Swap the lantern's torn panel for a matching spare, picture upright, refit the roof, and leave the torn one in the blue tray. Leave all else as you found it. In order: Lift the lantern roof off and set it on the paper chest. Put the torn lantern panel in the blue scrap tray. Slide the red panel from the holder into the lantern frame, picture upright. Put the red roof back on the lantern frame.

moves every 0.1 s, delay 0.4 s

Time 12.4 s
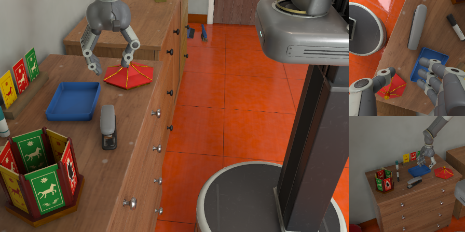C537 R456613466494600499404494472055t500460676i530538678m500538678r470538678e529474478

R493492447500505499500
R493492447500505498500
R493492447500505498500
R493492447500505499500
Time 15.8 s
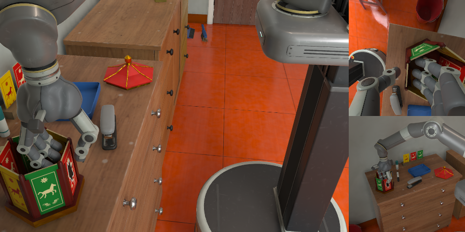C537 R445621382504600500400504499026t500473677i530528678m500522677r470528678e515508433

Rt500507499m500495499
Rt500507499m500495499
Rt500506499m500495499
Rm500495499
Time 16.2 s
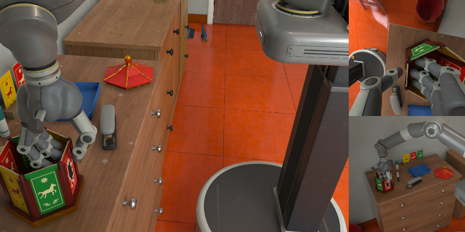C537 R445621382504600500400504499014t500479677i530528678m500517676r470528678e515508433

Rm500495499
Rm500495498
R500499500t500502500m500494498
R500493500m500494497
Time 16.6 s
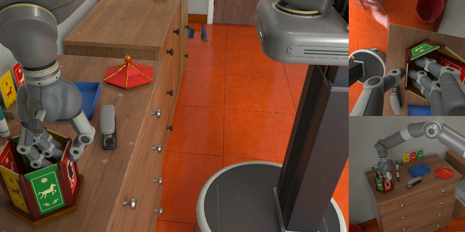C537 R445621382504600500400504499002t500486676i530528678m500511675r470528678e515508433

R500485500t500503499m500494497
R500474500t500504498m500494497
R501466501t500505498
R500459501
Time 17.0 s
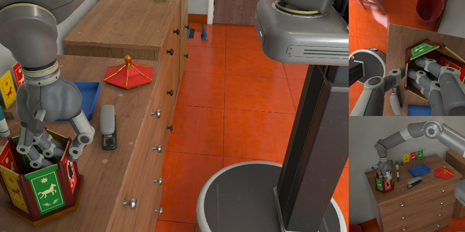C537 R445621382504600500400504499000t500486676i530528678m500509675r470528678e515508433

R500454501
R500450500
R500450501501501500500
R499454506501503501500
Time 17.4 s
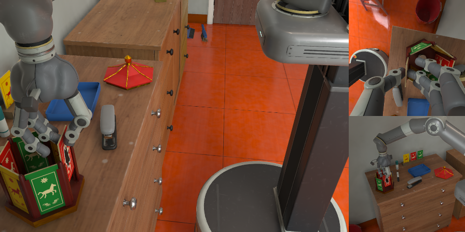C537 R446608382504600500400504499000t500487676i530528678m500509674r470528678e517503435

R498461513500506502500
R496476524500511504500
R494492532501515505500
R493505534501516506500
